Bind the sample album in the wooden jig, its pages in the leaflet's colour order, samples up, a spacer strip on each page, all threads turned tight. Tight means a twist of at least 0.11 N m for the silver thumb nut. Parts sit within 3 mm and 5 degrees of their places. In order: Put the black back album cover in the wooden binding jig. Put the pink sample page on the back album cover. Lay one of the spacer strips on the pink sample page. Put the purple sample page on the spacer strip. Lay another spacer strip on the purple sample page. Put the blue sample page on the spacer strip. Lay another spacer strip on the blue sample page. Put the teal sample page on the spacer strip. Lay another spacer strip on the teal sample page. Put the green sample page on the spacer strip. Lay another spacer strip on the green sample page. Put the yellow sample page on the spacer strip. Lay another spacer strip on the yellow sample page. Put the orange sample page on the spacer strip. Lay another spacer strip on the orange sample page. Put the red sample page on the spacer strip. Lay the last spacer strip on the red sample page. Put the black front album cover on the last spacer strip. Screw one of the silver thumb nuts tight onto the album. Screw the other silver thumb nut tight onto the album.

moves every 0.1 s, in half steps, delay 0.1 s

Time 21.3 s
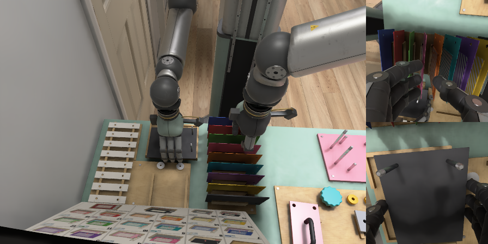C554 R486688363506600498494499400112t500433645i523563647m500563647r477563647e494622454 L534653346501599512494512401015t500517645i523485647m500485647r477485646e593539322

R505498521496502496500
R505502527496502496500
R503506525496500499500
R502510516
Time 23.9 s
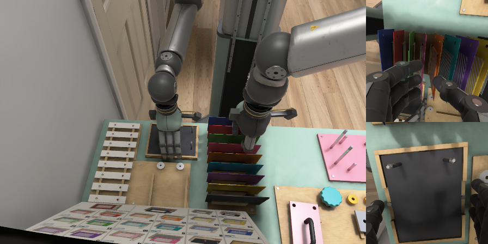C554 R486688368508600498493498400126t500426645i523573647m500573647r477573647e497621459 L534653345501599512494512401015t500517645i523485647m500485647r477485646e593539322

R518498501505498515500
R510504504
R503502503500500503500
hold
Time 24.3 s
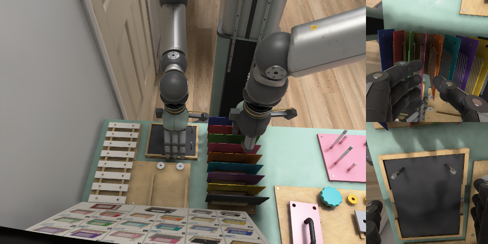C554 R488688369500600500494500400126t500424645i523574647m500574647r477574647e486621459 L534653345501599512494512401015t500517645i523485647m500485647r477485646e593539322

hold
hold
R501498501
R501498501
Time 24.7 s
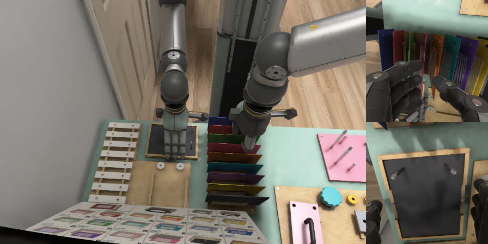C554 R488687369500600500494500400126t500424645i523574647m500574647r477574647e486621459 L534653345501599512494512401015t500517645i523485647m500485647r477485646e593539322

hold
R503498500
hold
R501498501
hold
R500490503 L496502504t500496500i500503500m500503500r500503500
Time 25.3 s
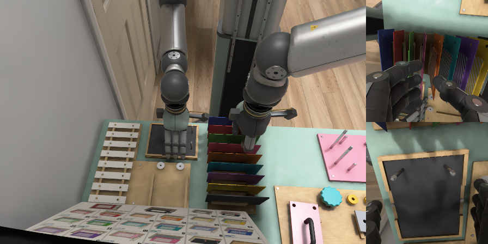C554 R489687368500600500494500400126t500424645i523574647m500574647r477574647e486621459 L534653345501599512494512401015t500517645i523485647m500485647r477485646e593539322

R500476503 L486506506499502501500t500496499i500502500m500502500r500501500
R489462503 L471512511496502502500t500490496i500505498m500505498r500505498
R468452505 L452520518494500500500t500498500i500502500m500502500r500502500
R459458505 L441528521494500500500t500496498i500502499m500502499r500502499
